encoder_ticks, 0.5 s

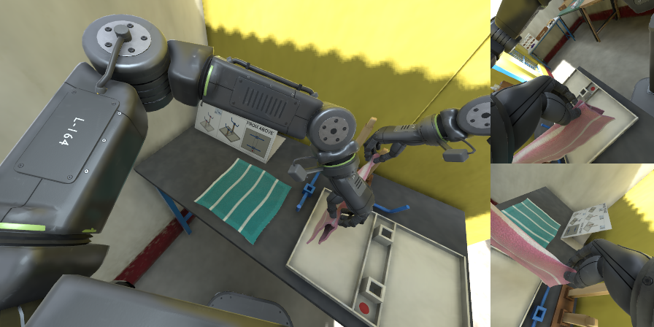R joints 88 69 -84 103 106 -60 -27, 509 -259 246, 0 0 -100, 53 85 0, 3, tips 14 34 103, 18 50 106, 3 49 105, -10 44 102, -23 45 92. L joints 109 6 -105 103 133 -44 -45, 325 -143 246, 0 1 -100, 53 85 1, 4, tips 14 -33 103, 18 -50 105, 3 -50 105, -11 -44 102, -23 -46 92. Torso joints 745. Base. Camera 130 13 611, 63 12 -77, 19 -98 0
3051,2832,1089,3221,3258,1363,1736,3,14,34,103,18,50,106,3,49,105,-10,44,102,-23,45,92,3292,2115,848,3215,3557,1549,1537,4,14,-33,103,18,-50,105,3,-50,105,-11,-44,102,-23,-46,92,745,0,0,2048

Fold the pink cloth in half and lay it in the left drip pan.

2957,2986,1071,3248,3354,1378,1467,0,14,42,100,18,43,103,4,46,104,-10,44,102,-23,45,92,3240,1893,823,3171,3311,1698,1893,0,14,-40,101,17,-45,103,3,-47,104,-11,-44,102,-23,-46,92,745,0,0,2048
